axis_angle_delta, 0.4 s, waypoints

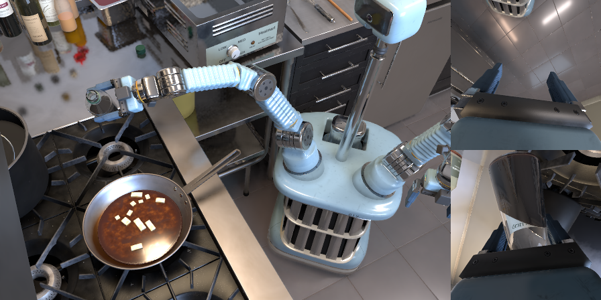R 460 -733 311, 41 -87 -27, 67 49 -56, 74. L 425 202 196, 0 0 -100, 0 100 0, 94. Camera 1135 -134 1139, -60 -19 -78, -31 95 0

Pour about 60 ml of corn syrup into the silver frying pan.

right position: 8.3 6.9 0.0; rotation: -0.38 0.70 0.61 18.1; gripper: 6.4
left position: 0.0 0.1 -0.1; rotation: -0.97 -0.22 0.10 0.1
